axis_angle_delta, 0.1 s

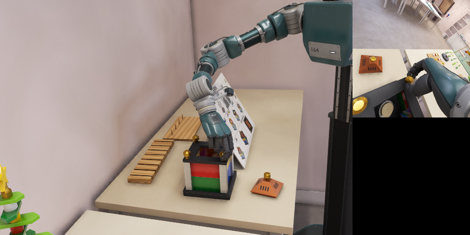R 587 28 161, 0 0 -100, 12 99 0, 16, tips 14 31 124, 24 63 125, 6 62 125, -10 40 59, -21 40 53. Base. Camera 1222 891 714, -45 -81 -36, -85 51 -9

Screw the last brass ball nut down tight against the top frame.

position: -0.1 0.0 0.1; rotation: 0.00 0.00 -1.00 19.6; gripper: 0.2; thumb: 0.4 2.0 -0.7; index: -0.2 -1.0 -0.3; middle: 0.0 -0.9 -0.4; ring: 0.0 0.1 -0.2; little: 0.0 0.0 -0.1
base: 0.0 0.0 0.0
